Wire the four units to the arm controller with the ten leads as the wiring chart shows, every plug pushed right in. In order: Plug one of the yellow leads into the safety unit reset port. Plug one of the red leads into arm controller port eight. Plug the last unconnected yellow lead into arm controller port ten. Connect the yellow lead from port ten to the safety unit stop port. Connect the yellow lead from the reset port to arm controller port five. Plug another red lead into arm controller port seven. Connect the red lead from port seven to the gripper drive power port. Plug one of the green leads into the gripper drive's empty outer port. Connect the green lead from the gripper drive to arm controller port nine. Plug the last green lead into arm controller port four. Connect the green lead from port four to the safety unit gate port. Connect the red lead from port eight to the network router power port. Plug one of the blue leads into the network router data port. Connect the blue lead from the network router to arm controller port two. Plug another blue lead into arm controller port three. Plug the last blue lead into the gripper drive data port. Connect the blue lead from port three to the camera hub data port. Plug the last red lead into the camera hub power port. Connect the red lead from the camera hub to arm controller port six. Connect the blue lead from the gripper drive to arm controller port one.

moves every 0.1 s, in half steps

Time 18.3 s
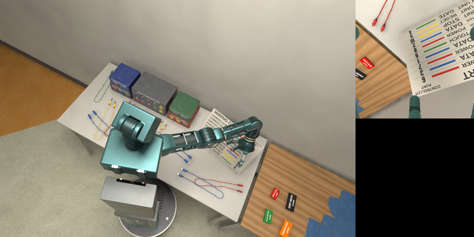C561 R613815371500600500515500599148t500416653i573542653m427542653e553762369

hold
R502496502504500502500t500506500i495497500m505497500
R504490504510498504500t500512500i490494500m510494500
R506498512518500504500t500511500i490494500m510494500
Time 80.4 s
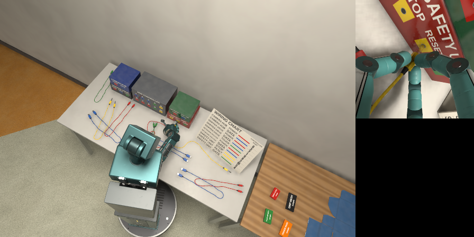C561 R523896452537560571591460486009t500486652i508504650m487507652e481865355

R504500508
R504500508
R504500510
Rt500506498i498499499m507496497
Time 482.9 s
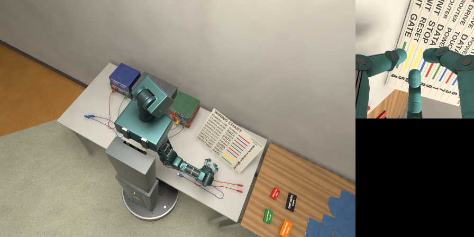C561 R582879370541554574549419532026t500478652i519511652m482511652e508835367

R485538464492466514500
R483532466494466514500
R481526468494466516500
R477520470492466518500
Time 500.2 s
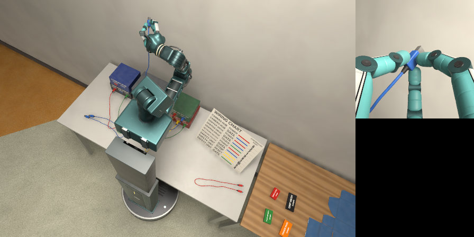C561 R479691482475496597596486524013t500484652i510506650m485508653e523750458

R405520540496468520500
R407528540498470520500m504496498
R409536540498472522500m504496498
R411544538501472524500m504496498
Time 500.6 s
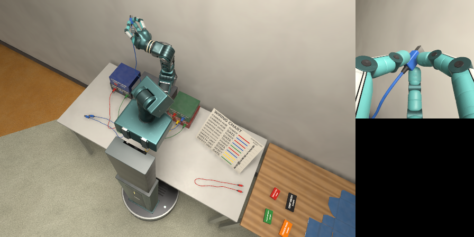C561 R455698492452492588588504548013t500484652i510506650m485508653e502765464

R421548532500476522500m504496498
R433548525500482520500m505496498
R448546519498488518500m505496498
R460544515498492516500m505496497
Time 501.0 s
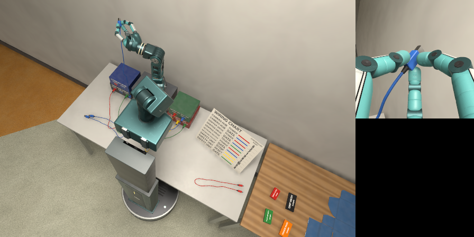C561 R441708498444484581580516558013t500484652i510506650m485508653e488784460

R468544513500494516500
R470546511498494516500
R472548509498496514500
R474552509498498514500
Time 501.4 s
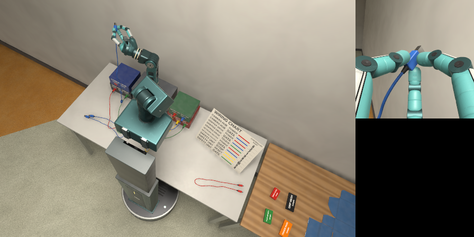C561 R434718500443479579575526561013t500484652i510506650m485508652e482798453

R480554506496498512500m504496498
R482554502496500512500m504496498
R484552500496502512500m504496498
R486554498494502510500m505496498
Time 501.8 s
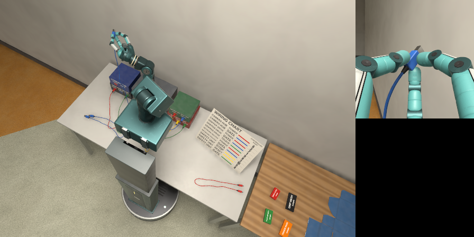C561 R430730501446476580573534559013t500484652i510506650m485509653e478811444

R488554496494502508500m505496498
R488556494494502508500m505496498
R490554492494502506500m505496497
R490552490494500504500
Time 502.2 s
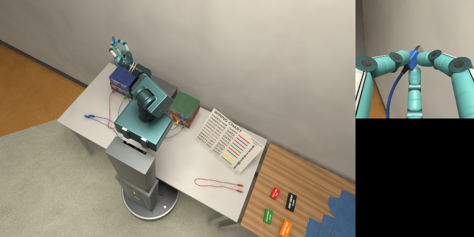C561 R428742499448477582572541557013t500484652i510506650m485508653e476820433

R492538492494500504500
R496526494
R496520494496500500500
R496518496496500500500
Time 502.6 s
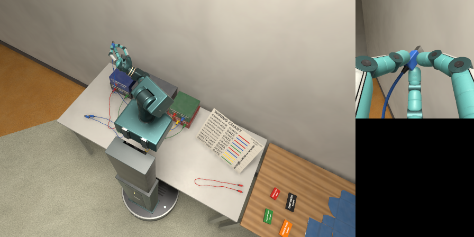C561 R427748498448479583571544555013t500484652i510506650m485508652e476824427

R498516496
R498516494498500502500
R496516494496500502500
R496516494
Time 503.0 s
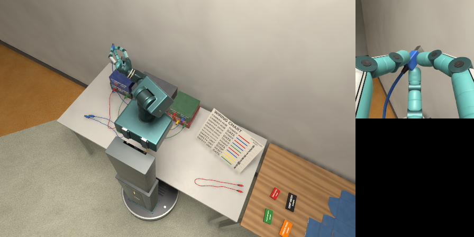C561 R426751497448480583570545555013t500484652i510506650m485508652e476826424

R496516494498500500500
R496518492496500500500
R492528486494500500500
R488542480492498498500
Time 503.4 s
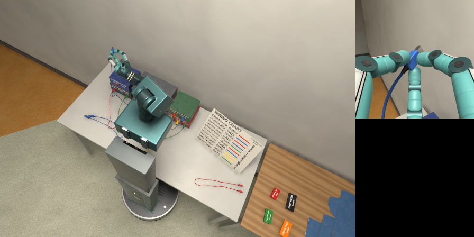C561 R424757494448483584570547553013t500484652i510506650m485508652e476829420

R481562468488496496500
R473576457484492494500
R465580447482488490500
R461580443482486486500
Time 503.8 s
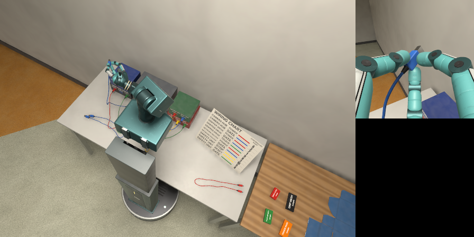C561 R419771486443494582570549552013t500484652i510506650m485508652e477834408

R461578441480486484500i500500499m505496497
R461578439480484480500m505496498
R461576439477482476500m504496498
R465578439477484474500t500504498i499500500m506495497
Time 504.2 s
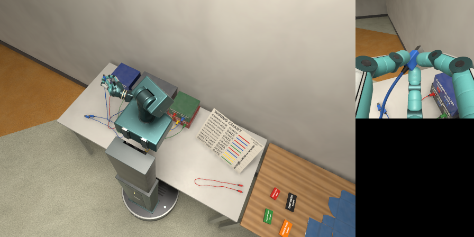C561 R409791471434518573571547552013t500484652i510506650m485509653e479837398

R471578441477486472500t500505498i498499500m507494496
R479574446479488472500t500504498i499500500m506495496
R489546468488492482500t500505498i499499499m507495496
Rt500506498i498499499m508494496
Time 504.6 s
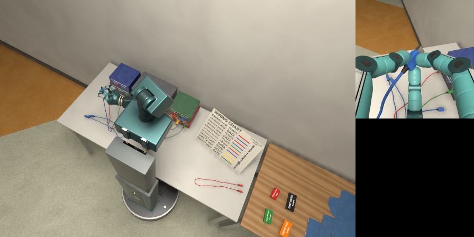C561 R405804462434536566574541552012t500484652i509505649m486508652e479838393

Rt500505498i499500500m506495497
Rt500503499i502501501m504496498
Rm504496498
Rm504496498
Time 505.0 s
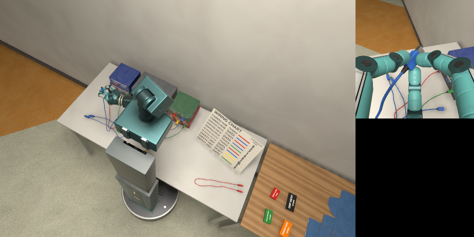C561 R405804462434536566574541553013t500484652i509505650m486508652e479838393

Rm504496498
Rm504496497
R500500500m504496497
R498506496498500496500m504496497
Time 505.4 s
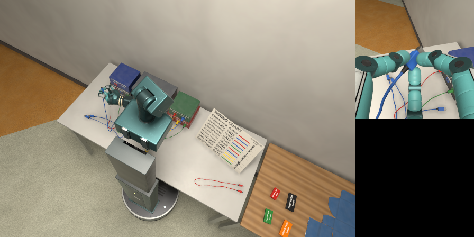C561 R405804462434536565574541552013t500484653i510506650m486508652e479838393

R496534480492498486500m504496498
R497562462485498474500t500504498m504496498
R503578458483500466500m504496498
R509578462483502464500m505496498
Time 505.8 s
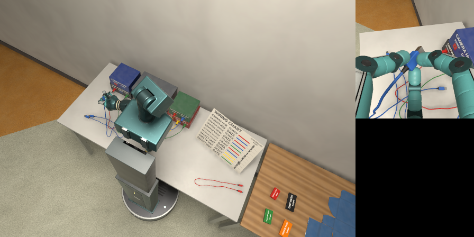C561 R406818454443555561581531549013t500484652i510506650m485508652e480838390

R519578468485504466500t500505498i499499499m506495497
R527576471487508466500t500506498i497499499m507494497
R536574477491512464500t500505498i499499500m506495497
R542572483493514464500i498499499m507494496
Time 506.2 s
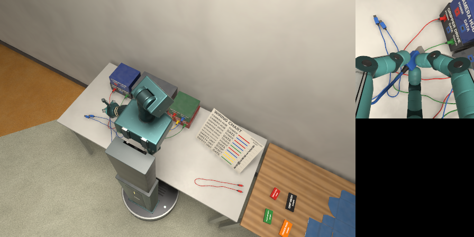C561 R413836449464572559590512541012t500484652i509505649m486508652e482839385

R548568491497516466500t500506497i498499499m508494495
R552564497501518468500i499500499m507494496
R558560503505518468500t500503498i503501501m504496498
R562556509509520468500t500504498m504496498
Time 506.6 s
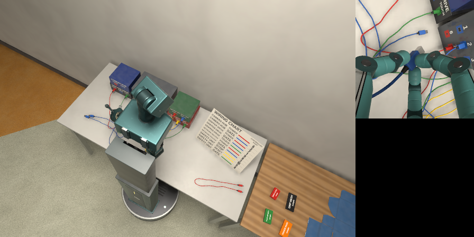C561 R425849449490577564595489529012t500484652i509505649m486508652e487839379

R562550515513518470500i502501501m504496498
R564548519517518472500t500504499i501501501m504496498
R565546525519518472500t500505498i499500500m505495497
R567548533521518474500t500504498m504496497
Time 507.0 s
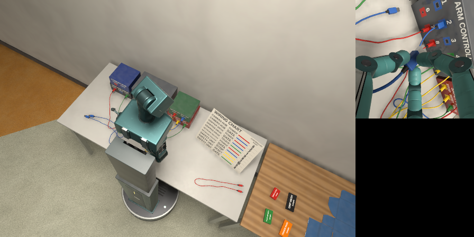C561 R438859453513569572594468515013t500484652i510506650m486508652e494839374

R563554543520522480500t500505498m506495497
R557560549514526486500t500506498i498499499m507494497
R541558549506528496500t500507497i497498498m508494496
R525552545500524504500t500508497i496498498m509493495
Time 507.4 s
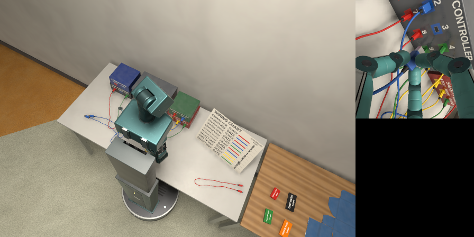C561 R452872464534559573590458492011t500484652i508505649m486508652e494838373

R515542538500514506500t500508496i496498498m510492494
R513532528m510492494
R508516516m510493494
R504504504500500500500t500507497i501501501m508494496
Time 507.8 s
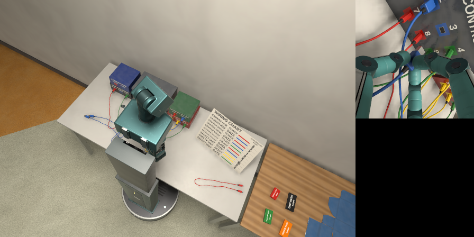C561 R454878469536560571591459488008t500484652i505503647m486508652e491839375

R500500500t500504498i505503502m504496497
Rt500503499i506503503m503496498
Rm503496498
Rm504496498
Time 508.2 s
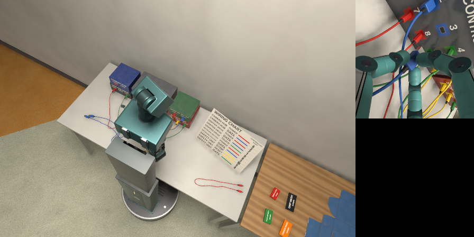C561 R454878469536560571591459488013t500484652i510506650m485508652e491839375

R506498508m504496498
R519498524m504496498
R527500535500502500500m504496498
R531500541m504496498
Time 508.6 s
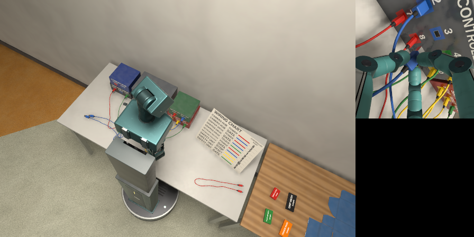C561 R458878475537560571590459487014t500484653i511506650m485508652e489839376

R531500541500502500500m504496498
R529500535m504496498
R521500524m504496498
R510500510m504496498
